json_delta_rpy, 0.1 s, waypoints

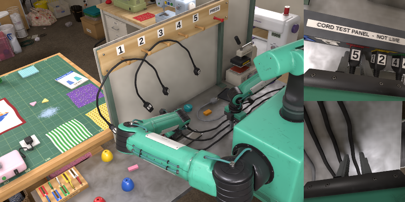R 476 -332 12, 0 -1 -100, -99 13 0, 25. L 653 -20 51, 50 -2 -87, -4 -100 1, 25. Base. Camera -234 718 1127, 65 -48 -59, -65 -75 -10

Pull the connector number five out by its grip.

{"right": {"position": {"x": 0.3, "y": 0.2, "z": 0.5}}, "left": {"position": {"x": -12.8, "y": 0.5, "z": 0.0}, "rotation": {"roll": -0.1, "pitch": 0.0, "yaw": 0.0}, "grip": 0.00}, "base": {"forward": 0.3, "left": 0.6, "turn_left": 0.0}}
